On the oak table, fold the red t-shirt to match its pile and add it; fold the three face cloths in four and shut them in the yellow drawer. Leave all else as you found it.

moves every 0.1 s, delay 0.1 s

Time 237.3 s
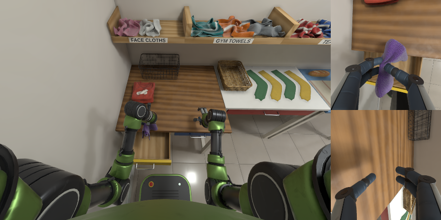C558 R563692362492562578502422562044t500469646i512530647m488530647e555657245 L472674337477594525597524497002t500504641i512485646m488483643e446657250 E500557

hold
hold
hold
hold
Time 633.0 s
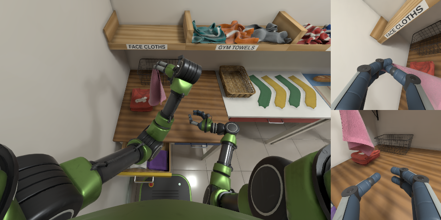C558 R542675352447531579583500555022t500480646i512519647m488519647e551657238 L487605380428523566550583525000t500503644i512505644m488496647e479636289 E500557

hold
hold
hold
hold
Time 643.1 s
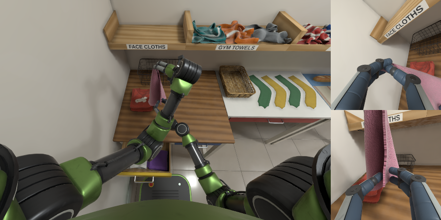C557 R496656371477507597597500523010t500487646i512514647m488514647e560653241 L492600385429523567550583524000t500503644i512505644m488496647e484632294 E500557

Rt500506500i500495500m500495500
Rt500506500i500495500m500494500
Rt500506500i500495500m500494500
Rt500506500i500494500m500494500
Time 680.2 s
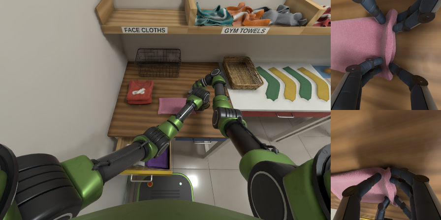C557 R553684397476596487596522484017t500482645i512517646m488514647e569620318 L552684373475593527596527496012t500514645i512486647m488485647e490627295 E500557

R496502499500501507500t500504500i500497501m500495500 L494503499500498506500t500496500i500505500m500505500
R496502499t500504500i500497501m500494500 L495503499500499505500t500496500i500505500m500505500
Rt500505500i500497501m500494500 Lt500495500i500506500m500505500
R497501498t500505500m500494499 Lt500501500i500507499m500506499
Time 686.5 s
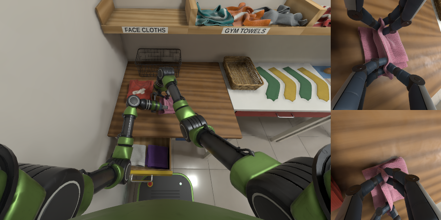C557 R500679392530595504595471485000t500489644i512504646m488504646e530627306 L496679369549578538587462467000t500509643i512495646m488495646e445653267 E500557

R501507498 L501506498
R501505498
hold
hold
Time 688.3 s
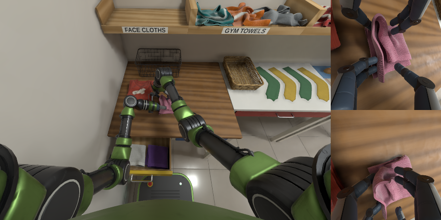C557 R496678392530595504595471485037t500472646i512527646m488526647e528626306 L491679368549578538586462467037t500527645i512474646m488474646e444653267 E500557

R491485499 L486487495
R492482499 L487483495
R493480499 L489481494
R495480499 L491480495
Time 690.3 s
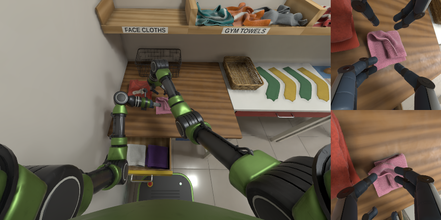C557 R492666392530595504595471485037t500472646i512527646m488526647e525623308 L483667365549578538586462467036t500527645i512474646m488474646e442653266 E500557

R516495498500498507500t500497500i500503500 L504497501497497503500
R521494498500498509500 L506496502496496504500
R526493499500498511500 L508496503495495505500
R528493499500498513500 L509497503495495506500
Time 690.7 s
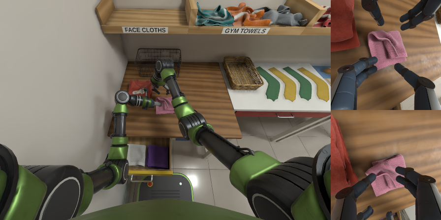C557 R496664392523597505597478487043t500469646i512529646m488530647e529626307 L484666366545581537589464471036t500527645i512474646m488474646e443653267 E500557

R530494498500497514500 L509498503494494507500
R530496498500497514500 L510498503494494507500
R530497498500497514500 L510498504494494507500
R529498498500497514500 L511499504494494507500
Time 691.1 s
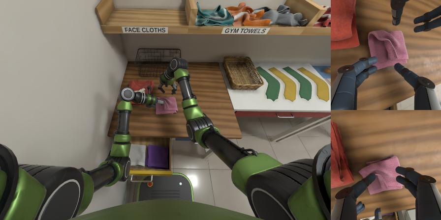C557 R505663391506600506599494490044t500469646i512530646m488530647e538630305 L487666367536587534593469480036t500527645i512474646m488474646e444652270 E500557

R530499498500497515500 L513499504494493508500
R531500497500497517500 L515499505494492510500
R532502496501497517500 L518500506495492511500
R533503494501497518500 L519501507495492512500
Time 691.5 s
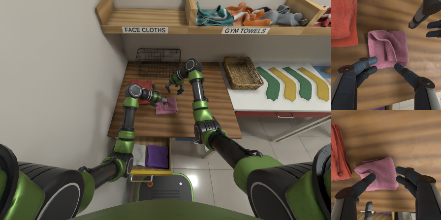C557 R515662391488599506599512494044t500469646i512530646m488530647e547633303 L491666369525592530597478490036t500527645i512474646m488474646e447650275 E500557

R532505493501497518500 L518502507494492512500
R530505492501496518500 L517502507494492512500
R527506492501496517500 L514503506494492512500
R524507492501496516500 L510505505495492511500
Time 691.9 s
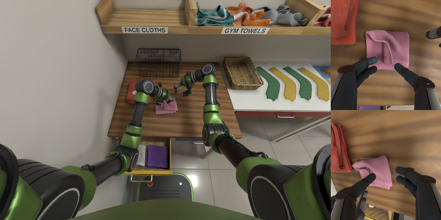C557 R526664389466594507594534498044t500469646i512530646m488530647e556636300 L497667371508597525600492501036t500527645i512474646m488474646e453648281 E500557

R520508492501497514500 L505509504496494508500
R517509491501497511500 L502515503
R513511490501498509500 L499520502
R511511490501498507500 L498523501
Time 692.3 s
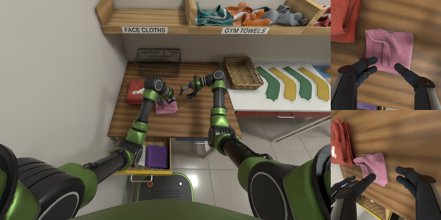C557 R536665389450586506586550503044t500469646i512530646m488530647e566635301 L503668376495598520600503509036t500527645i512474646m488474646e460643287 E500557

R507511491501499506500 L498522500
R505508494501499504500 L499517500
R502505496 L499510500
L499504499
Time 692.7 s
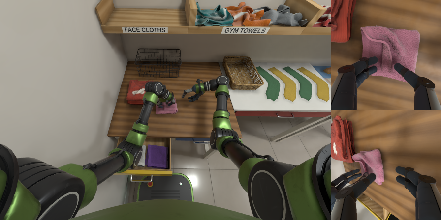C557 R536671383443582506582557505044t500469646i512530646m488530647e564638296 L499678374495598519600503508036t500527645i512474646m488474646e456646283 E500557

hold
R500499499500500500500
hold
hold
hold
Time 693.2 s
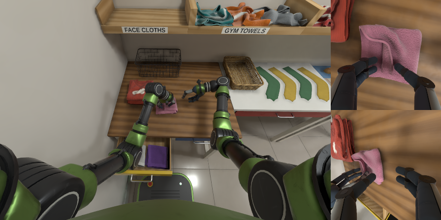C557 R537671383442581506582558505044t500469646i512530646m488530647e564638296 L499679374495598520600503508036t500527645i512474646m488474646e456646282 E500557

R498499499
hold
L499499499
hold
hold
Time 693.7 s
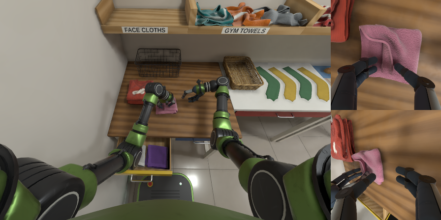C557 R536671383442581506582557505044t500469646i512530646m488530647e564638296 L499679374495598520600503508036t500527645i512474646m488474646e456646282 E500557

Lt500496500i500504500m500505500
L498499500
Lt500496500i500504500
Lt500496500i500504500m500505500
Lt500496500i500504500m500505500
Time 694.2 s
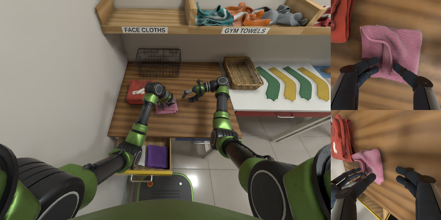C557 R536671383442581506582557505044t500469646i512530646m488530647e564638296 L499679374495598520600503508028t500523645i512478646m488478646e456646283 E500557

Lt500496500i500504500
Lt500496500i500504500m500505500
Lt500496500i500504500m500505500
Lt500496500i500504500
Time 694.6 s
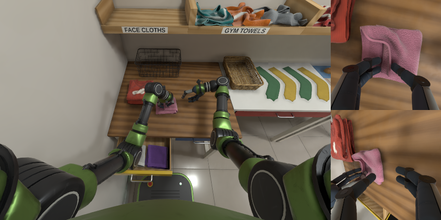C557 R536671383442581506582557505044t500469646i512530646m488530647e564638296 L499679374495598520600503508019t500519645i512482646m488483646e456646283 E500557

Lt500496500i500504500m500505500
Lt500496500i500504500m500505500
Lt500496500i500504500m500505500
Lt500496500i500504500m500505500
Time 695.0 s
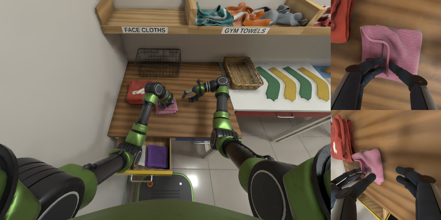C557 R536671383442581506582557505044t500469646i512530646m488530647e564638296 L499679374495598520600503508009t500514645i512486646m488489647e456646283 E500557

Lt500496500i500504500m500505500
Lt500496500i500504500m500505500
Lt500496500i500504500m500505500
Lt500495500i500504500m500506500
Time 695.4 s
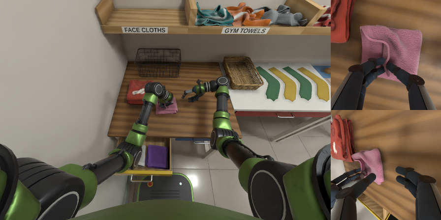C557 R536671383442581506582557505044t500469646i512530646m488530647e564638296 L499679374495598520600503508002t500510646i512490646m488493647e456646283 E500557

Lt500494500i500505500m500507499
Lt500498499i500505500
Li500506499m500504498
Li500507499
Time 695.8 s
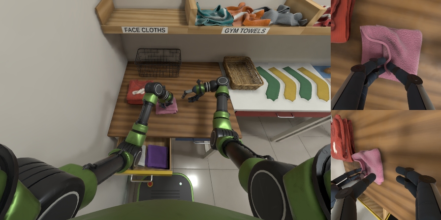C557 R536671383442581506582557505044t500469646i512530646m488530647e564638296 L499679374495598520600503508000t500511647i512492648m488494649e456646283 E500557

Lt500495498i500503499m500505498
Lt500484493i500510495m500513494
Lt500474486i500518490m500522489
Lt500467479i500524485m500528484
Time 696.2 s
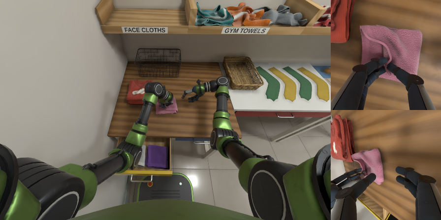C557 R536671383442581506582557505044t500469646i512530646m488530647e564638296 L499679374495598520600503508000t500510646i512495647m488495648e456646283 E500557

Li500523486
Lm500527484
Lt500470481
L498499499
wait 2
L498499499
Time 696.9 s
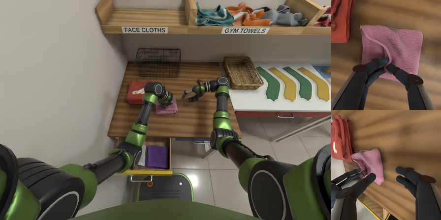C557 R536671383442581506582557505044t500469646i512530646m488530647e564638296 L498679374495598520600503508000t500508645i512497646m488496648e455646283 E500557

hold
L498499499
L498499499
L498499499
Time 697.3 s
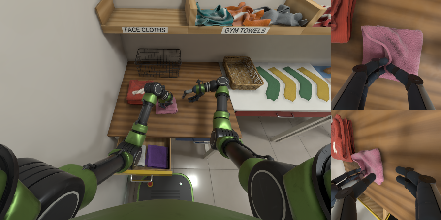C557 R536671383442581506582557505044t500469646i512530646m488530647e564638296 L498679374495598520600503508000t500508645i512497646m488496648e455646282 E500557

L498499499
L498499499
hold
hold
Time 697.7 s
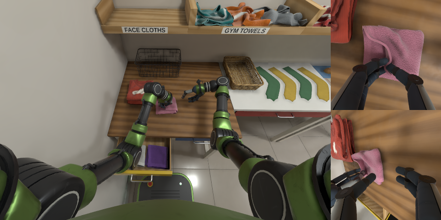C557 R536671383442581506582557505044t500469646i512530646m488530647e564638296 L497679374495598520600503508000t500508645i512497646m488496648e455646282 E500557

hold
L498499499501501498500
L497498498501501496500
L495497497501502494500
L494497497501502492500
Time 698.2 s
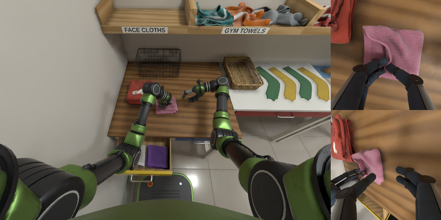C557 R540669386442581506582558506044t500469646i512530646m488530647e568636299 L500677377498598520600500508000t500508645i512497646m488496648e458645284 E500557

L492497497502503489500
L491497497502503488500
L491498496502503487500
L491499496502503487500
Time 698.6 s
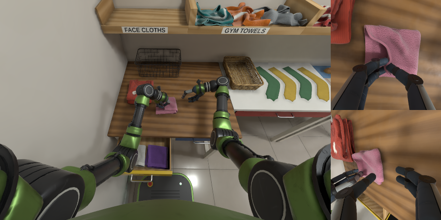C557 R536671383442581506582558505044t500469646i512530646m488530647e564638296 L494678373512597522599487504000t500508645i512497646m488496648e451648279 E500557

L491500496502503487500
L491500496502504487500
L490501495502504487500
L490503494502504487500
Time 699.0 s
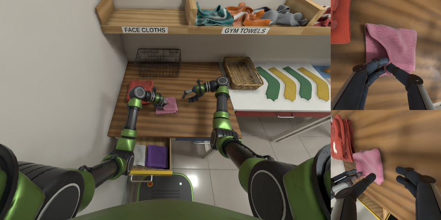C557 R536671383442581506582558505044t500469646i512530646m488530647e564638296 L492678372528593523596472499000t500508645i512497646m488496648e447650276 E500557

L490504494502503487500
L490505495502503488500
L490506495502503488500
L491506495502503490500
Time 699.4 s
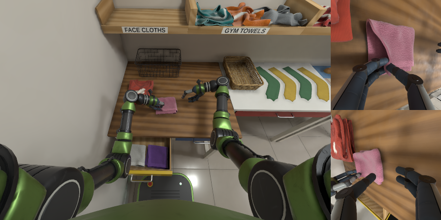C557 R536671383442581506582557505044t500469646i512530646m488530647e564638296 L489679370543587524590457495000t500508645i512497646m488496648e444651273 E500557

L493505495501503491500
L495504496501502494500
L497502497501501496500
hold
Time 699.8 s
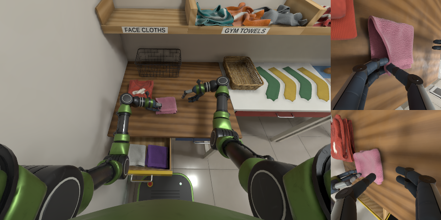C557 R536671383442581506582557505044t500469646i512530646m488530647e564638296 L487681369552582523585448492000t500507645i512497646m488496648e442652271 E500557

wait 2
Lt500474484i500518490m500523487
Lt500489493i500504496m500508494
Lt500508499i500488500m500490498
Lt500515501i500483501m500483499
Lt500517502i500482502m500482500
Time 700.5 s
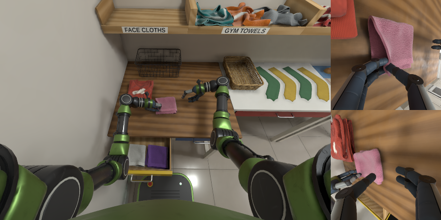C557 R536671383442581506582557505044t500469646i512530646m488530647e564638296 L487681369553581524585448491000t500508644i512494645m488494646e442652271 E500557

Lt500511502m500487501
Lt500504500i500495500m500495500
Li500499500
L499499499t500499500i500501500m500501500
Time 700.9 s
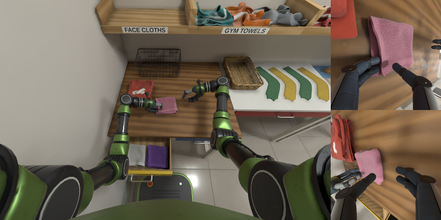C557 R536671383442581506582557505044t500469646i512530646m488530647e564638296 L487681369553582524585448491027t500523645i512478647m488478646e442652271 E500557

hold
L498499499
L498498499
L496498500
L495497500
L494496500
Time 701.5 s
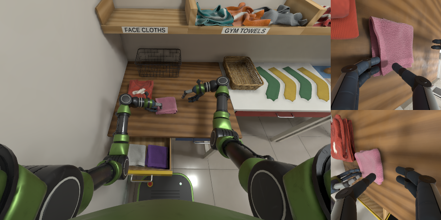C557 R536671383442581506582557505044t500469646i512530646m488530647e564638296 L486681369553582524585448491026t500522646i512479647m488479646e442652271 E500557

L492495499
L490492498
L488487497
L487481497501500501500
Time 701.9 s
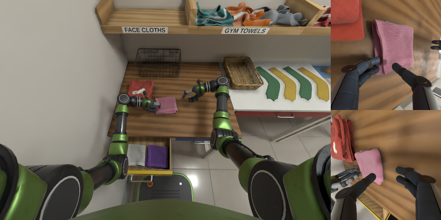C557 R536671383442581506582557505044t500469646i512530646m488530647e564638296 L483679369553581524585448491026t500522646i512479647m488479646e441652271 E500557

L485475497503501502500
L484471497506501503500
L485469498511502506500
L487470499515502508500
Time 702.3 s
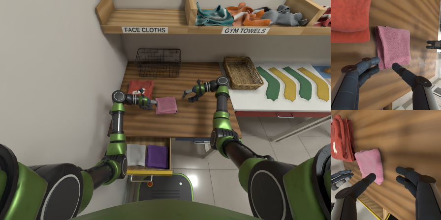C557 R536671383442581506582557505044t500469646i512530646m488530647e564638296 L478671368551582526586450489026t500522646i512479647m488479646e440652271 E500557

L489472500517503509500
L490473501518503509500
L491474502518503510500
L492475502518503510500
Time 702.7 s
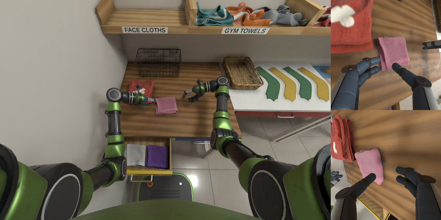C557 R536671383442581506582557505044t500469646i512530646m488530647e564638296 L474661369544580541590462478026t500522646i512479647m488479646e440652269 E500557

L492476503518502510500
L492476503518502510500
L491476504517503511500
L491476506515504512500
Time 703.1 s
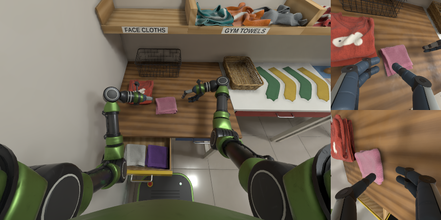C557 R536671383442581506582557505044t500469646i512530646m488530647e564638296 L471653371536574557592479468026t500522646i512479647m488479646e440653267 E500557

L491476509514504514500
L491476511514503514500
L491476513515503514500
L491477514515503514500
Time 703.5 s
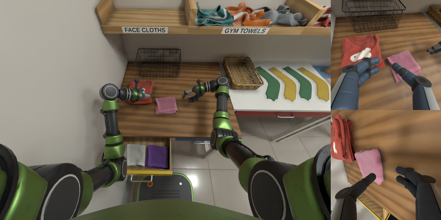C557 R536671383442581506582557505044t500469646i512530646m488530647e564638296 L468644374528567568592500462026t500522646i512479647m488479646e440652269 E500557

L491477516515503515500
L491478517514503515500
L491478518514503515500
L491478518514503514500
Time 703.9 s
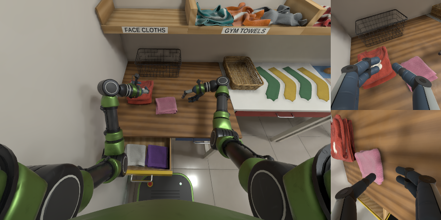C557 R536671383442581506582557505044t500469646i512530646m488530647e564638296 L464636380520558579589523461026t500522646i512479647m488479646e441651274 E500557

L491478517514503514500
L491478517514503514500
L491478517513503515500
L491478517512503516500
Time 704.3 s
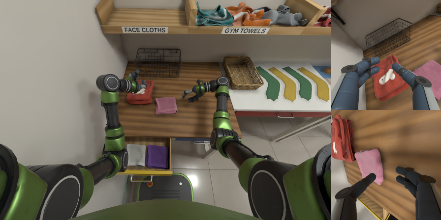C557 R536671383442581506582557505044t500469646i512530646m488530647e564638296 L461628387514547587582545463026t500522646i512479647m488479646e441649278 E500557

L492479517510503517500
L492479517509503518500
L492478517508503519500
L491478517508503519500
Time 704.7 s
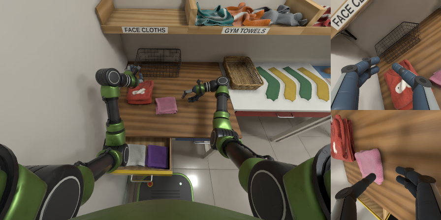C557 R536671383442581506582557505044t500469646i512530646m488530647e564638296 L458621394509537592569565467026t500522646i512479647m488479646e441647284 E500557

L491479518508502519500
L492479518508502519500
L492480518508503519500
L492480518507503519500
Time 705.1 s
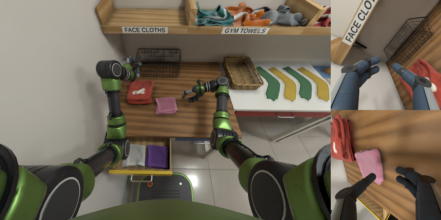C557 R536671383442581506582557505044t500469646i512530646m488530647e564638296 L455613401505529596551582473026t500522646i512479647m488479646e443643290 E500557

L492481519506503519500
L492481520504503519500
L492482521502504519500
L493482521501504519500
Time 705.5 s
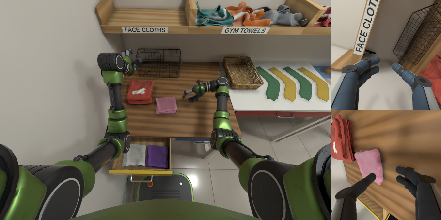C557 R536671383442581506582557505044t500469646i512530646m488530647e564638296 L452607408503522597529593478026t500522646i512479647m488479646e444639297 E500557

L493484520501504518500
L495486516500503515500
L495490512500503512500
L497493508500502508500
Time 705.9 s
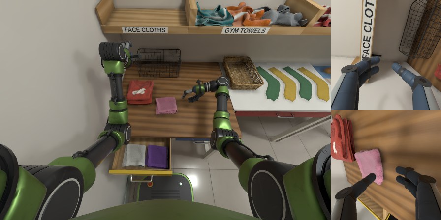C557 R536671383442581506582557505044t500469646i512530646m488530647e564638296 L450601415503522598507597478026t500522646i512479647m488479646e445634304 E500557

L498496504
hold
hold
hold
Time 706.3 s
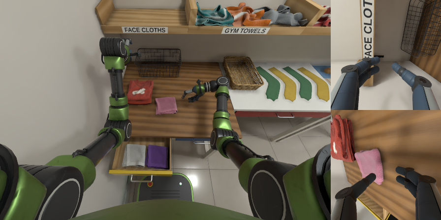C557 R536671383442581506582557505044t500469646i512530646m488530647e564638296 L449599418503522597500598478026t500522646i512479647m488479646e445632307 E500557

R496499498
R491499497500499501500
R485500495
R481501494
R478503493500499500500
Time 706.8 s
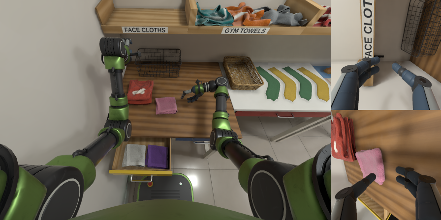C557 R534671382442581506581558506044t500469646i512530646m488530647e563639295 L449599418503522597500598478026t500522646i512479647m488479646e445632307 E500557

R477504493500498501500
R478506494500498501500
R479507495500498501500
R481509495
